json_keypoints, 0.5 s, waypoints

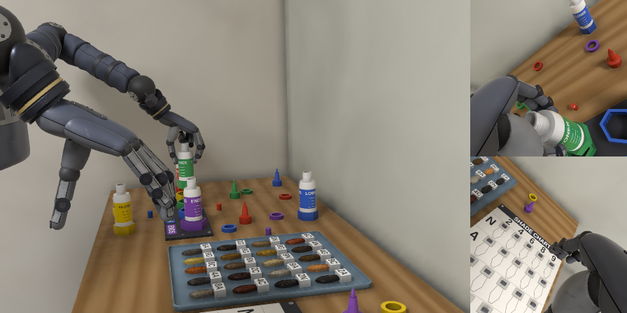R 406 -315 237, 0 0 -100, 96 30 0, 96, tips 15 -12 123, 21 106 124, 4 106 125, -13 107 122, -28 104 102. L 379 468 153, 0 0 -100, -97 -24 0, 34, tips 15 -19 124, 24 -69 125, 6 -69 126, -10 -43 56, -22 -42 51. Base. Camera 573 -849 395, -5 98 -18, 100 4 -5
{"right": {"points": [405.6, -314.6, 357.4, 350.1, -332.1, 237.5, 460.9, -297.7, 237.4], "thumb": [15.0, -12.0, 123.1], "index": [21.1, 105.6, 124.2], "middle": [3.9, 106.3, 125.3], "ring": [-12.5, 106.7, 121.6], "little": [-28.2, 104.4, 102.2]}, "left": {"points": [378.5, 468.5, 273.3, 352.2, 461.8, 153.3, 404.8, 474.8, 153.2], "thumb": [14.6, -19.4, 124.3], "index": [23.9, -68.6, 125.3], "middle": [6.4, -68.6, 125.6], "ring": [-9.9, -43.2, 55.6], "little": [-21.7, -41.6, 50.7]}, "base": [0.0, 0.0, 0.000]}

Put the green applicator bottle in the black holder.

{"right": {"points": [405.8, -314.4, 357.5, 350.4, -331.9, 237.6, 461.2, -297.6, 237.5]}, "left": {"points": [375.0, 493.4, 241.5, 356.6, 485.8, 121.5, 393.3, 500.4, 121.5], "thumb": [16.7, -36.6, 120.3], "index": [23.1, -60.5, 123.3], "middle": [5.7, -59.6, 122.6], "ring": [-10.1, -43.5, 55.4], "little": [-21.0, -40.8, 51.3]}}
